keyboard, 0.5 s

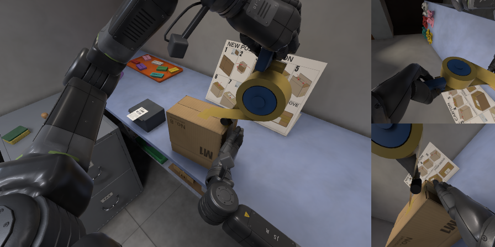R 68 412 387, -43 8 90, 90 16 41, 29, tips 56 104 74, 27 143 97, 4 153 102, -18 145 97, -41 125 83. L 160 145 362, 40 63 66, -79 -12 60, 13, tips 21 -34 124, 16 -64 126, 4 -60 126, -12 -51 120, -26 -57 109. Base. Head 35 40. Camera 1359, -2 68 73, 100 4 0

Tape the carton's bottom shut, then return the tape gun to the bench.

L> a8 f16 w5 i1 x13 index 0 1 0
